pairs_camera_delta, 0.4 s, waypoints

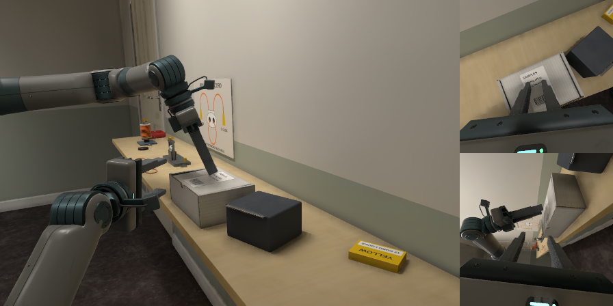R -157 53 774, 26 -16 95, -5 98 18, 60. L -50 37 900, 39 88 27, 20 20 -96, 30. Base. Camera 336, -4 -98 -21

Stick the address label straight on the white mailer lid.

R: position x=+0 y=+0 z=+0 rotation rx=+0.1 ry=+0.0 rz=+0.0 | L: position x=-2 y=+16 z=-2 rotation rx=+0.0 ry=-0.4 rz=-0.1 | base forward=+0 left=+0 turn_left=+0.0
